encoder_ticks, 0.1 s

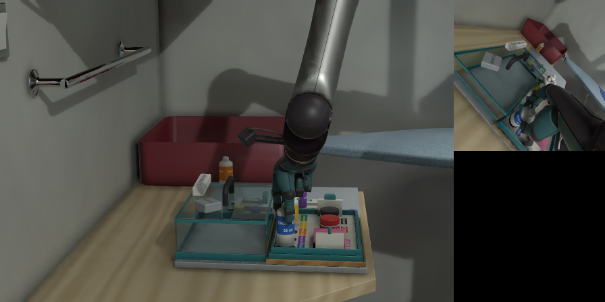R joints -34 71 25 88 108 -65 -21, 426 288 101, 1 0 -100, 55 -83 0, 26, tips 14 24 124, 24 66 125, 6 66 125, -10 42 56, -22 42 51. Torso joints 857. Base. Camera -86 1557 541, 44 -87 -23, -90 -44 -2
1661,2859,2329,3046,3271,1310,1813,26,14,24,124,24,66,125,6,66,125,-10,42,56,-22,42,51,857,0,0,2048

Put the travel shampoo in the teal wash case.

1646,2869,2314,3042,3269,1321,1828,12,16,42,120,22,55,123,6,57,122,-10,42,57,-21,42,51,857,0,0,2048
